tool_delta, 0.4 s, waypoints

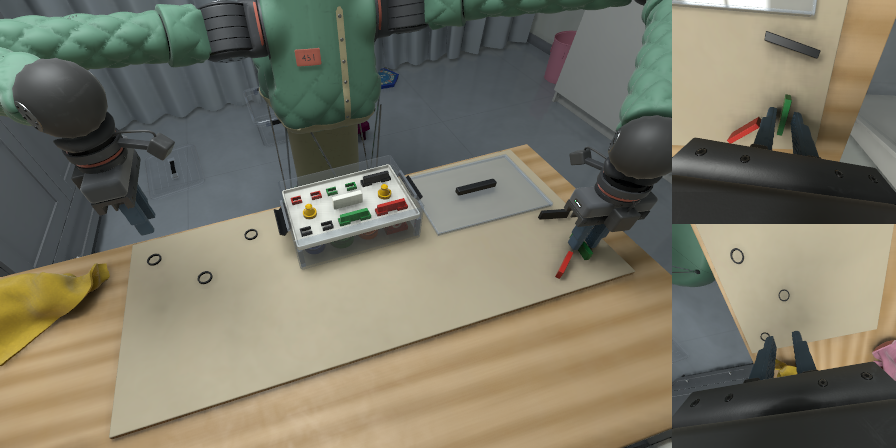R -335 404 392, 0 100 0, 28 0 -96, 24. L 414 554 423, 0 100 0, 100 0 9, 22. Camera 587, -6 74 67, 100 8 0

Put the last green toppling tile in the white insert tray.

R500500500 L499500501500500500478
